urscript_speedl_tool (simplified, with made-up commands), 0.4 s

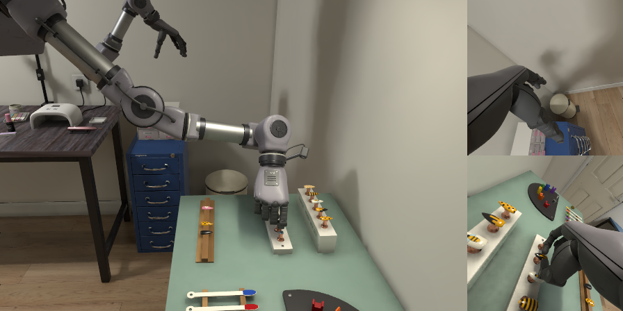R 113 494 681, 0 100 2, -4 2 -100, 1, tips 15 34 109, 22 57 110, 5 44 69, -11 41 62, -27 39 56. L -249 215 1418, 0 100 0, -87 0 -50, 96, tips 15 12 123, 26 -105 124, 5 -106 125, -16 -106 122, -40 -102 103. Base. Camera 1331, 1 42 91, 100 -2 0

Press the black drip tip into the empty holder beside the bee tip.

right: speedl(in_tool([0.000, 0.000, 0.000, 0.00, 0.00, 0.00]), a=5)
right: rq_move(235)
right: set_thumb([0.000, -0.006, 0.000])
right: set_index([0.000, 0.014, 0.000])
right: set_middle([0.000, 0.000, 0.008])
right: set_ring([0.000, -0.003, 0.006])
right: set_little([-0.001, -0.003, 0.005])
left: speedl(in_tool([0.000, 0.000, 0.000, 0.00, 0.00, 0.00]), a=5)
left: rq_move(0)
left: set_thumb([0.000, 0.000, 0.000])
left: set_index([0.000, 0.000, 0.000])
left: set_middle([0.000, 0.000, 0.000])
left: set_ring([0.000, 0.000, 0.000])
left: set_little([0.000, 0.000, 0.000])
set_base([0.000, 0.000, 0.000])
